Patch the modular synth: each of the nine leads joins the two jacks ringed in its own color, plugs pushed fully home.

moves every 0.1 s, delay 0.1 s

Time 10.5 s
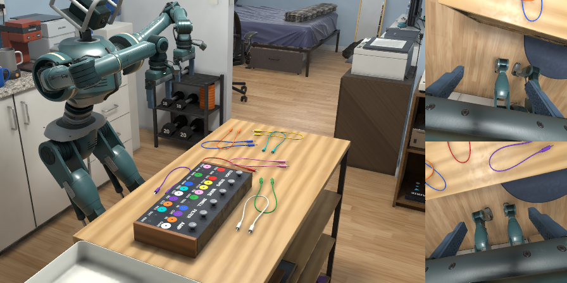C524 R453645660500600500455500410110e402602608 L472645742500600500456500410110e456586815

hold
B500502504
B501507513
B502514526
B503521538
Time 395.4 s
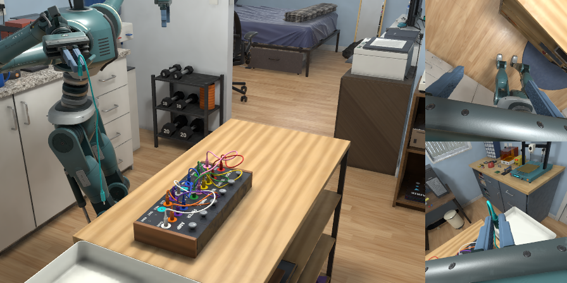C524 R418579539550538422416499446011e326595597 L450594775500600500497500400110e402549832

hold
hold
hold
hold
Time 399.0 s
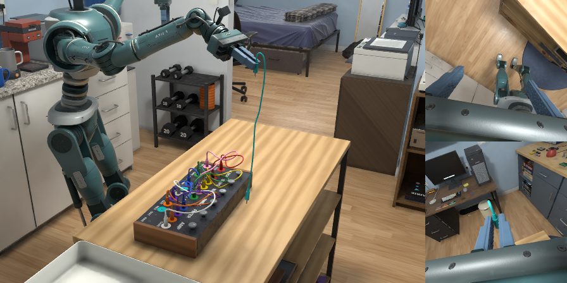C524 R533581551570542443437500423011e425587597 L450594775500600500497500400110e402549832

R518528500500498500500
R508537499501498500500
R502543498501498501500
R500544499e491518491
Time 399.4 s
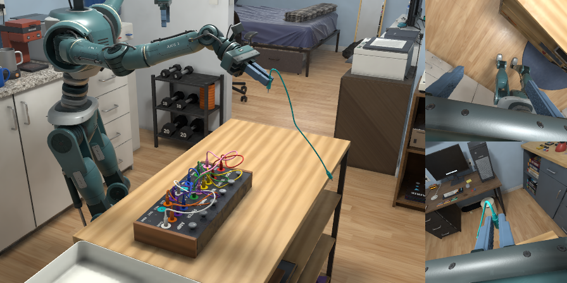C524 R540595552572543445439500421011e432589604 L450594775500600500497500400110e402549832

R499545500501499501500
R499545499501498501500
R499546499501498502500
R499545500501498502500
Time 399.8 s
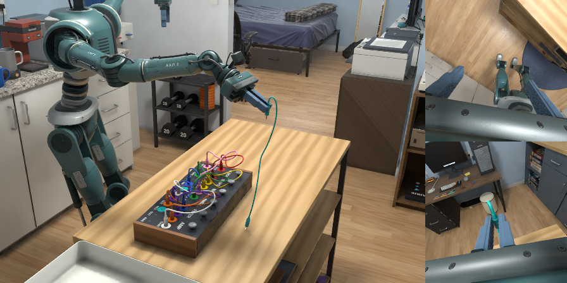C524 R540614552572545447441500419011e429597601 L450594775500600500497500400110e402549832

R498544501
R494543502502498501500
R484540506502498502500
R473534510502497502500
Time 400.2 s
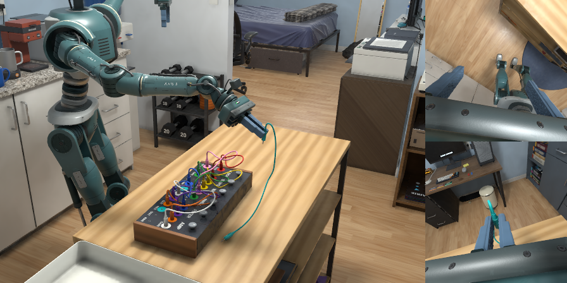C524 R538633552573548450443500418011e427605600 L450594775500600500497500400110e402549832

R460530515502496503500e455507471
R452527519502496504500e448499471
R447526522503496504500e447493474
R446526523503495504500
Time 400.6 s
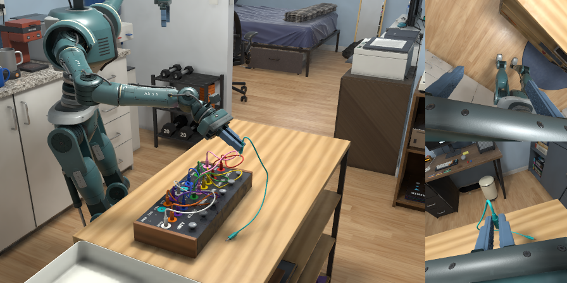C524 R521645559573552455448500415011e409609589 L450594775500600500497500400110e402548832

R445526522502495504500
R445525522502495504500
R447525522502496504500
R449526521502496504500
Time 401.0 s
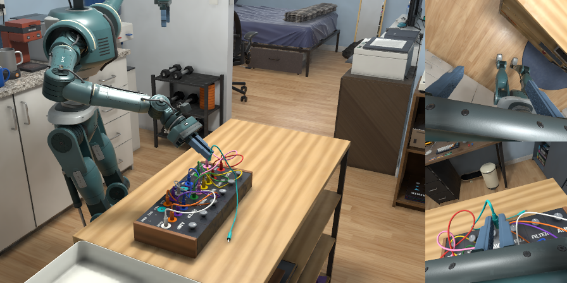C524 R498656569573557462454500411011e389603581 L450594775500600500497500400110e402548832

R459528517502497504500
R468531512502497503500
R482533507
R492533504
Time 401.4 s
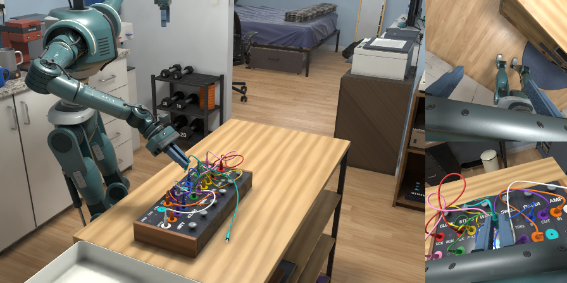C524 R481668575572561467458500409011e379597580 L450594775500600500497500400110e402548832

R498528501
R500519499
R500510500
hold
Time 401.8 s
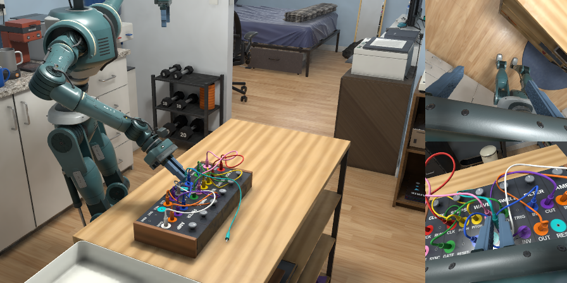C524 R480678576572561467458500409011e381601580 L450594775500600500497500400110e402548832

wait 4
R500499500
hold
hold
hold
R499500503496500494500
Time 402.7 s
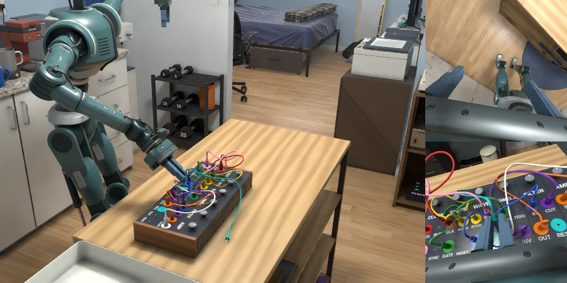C524 R480678576572561467458500409011e381601580 L450594775500600500497500400110e402548832

R497499507493500488500
R495499510491500484500
R495499509492500484500
R497504507495500488500
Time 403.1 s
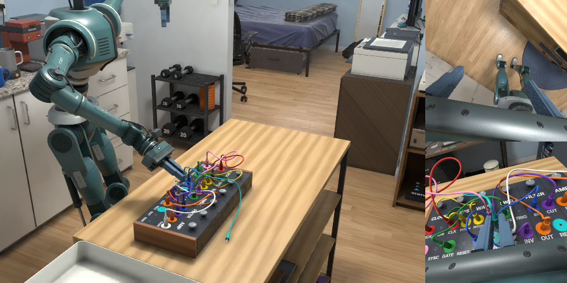C524 R479678578579548462458498409011e381604581 L450594775500600500497500400110e402548832

R499508504497500494500
R500511502
R500511501
R501508502
